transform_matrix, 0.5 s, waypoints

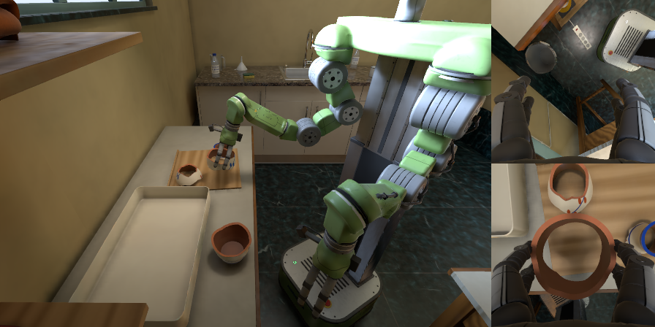R 444 -377 127, 28 -16 -95, -50 -87 0, 113, tips 20 -65 147, 18 65 147, -18 64 147, -18 -65 147. L 464 269 146, 0 -1 -100, -94 -33 0, 126, tips 18 74 147, 18 -74 147, -18 -74 147, -18 74 147. Base. Camera 773 451 701, -39 -73 -57, -88 48 -1
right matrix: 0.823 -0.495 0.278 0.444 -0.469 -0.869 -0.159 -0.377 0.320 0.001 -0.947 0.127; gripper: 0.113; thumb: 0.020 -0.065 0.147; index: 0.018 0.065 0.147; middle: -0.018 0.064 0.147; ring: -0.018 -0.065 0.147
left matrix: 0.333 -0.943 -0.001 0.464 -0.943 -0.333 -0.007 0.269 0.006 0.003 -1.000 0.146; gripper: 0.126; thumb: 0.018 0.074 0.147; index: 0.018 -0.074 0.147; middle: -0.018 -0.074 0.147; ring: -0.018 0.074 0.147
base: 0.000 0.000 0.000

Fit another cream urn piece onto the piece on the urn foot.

right matrix: 0.945 -0.069 0.320 0.510 -0.064 -0.998 -0.027 -0.192 0.321 0.005 -0.947 0.147; gripper: 0.098; thumb: 0.019 -0.034 0.149; index: 0.018 0.018 0.146; middle: -0.018 0.017 0.146; ring: -0.018 -0.017 0.146
left matrix: 0.333 -0.943 -0.001 0.463 -0.943 -0.333 -0.006 0.269 0.005 0.003 -1.000 0.146
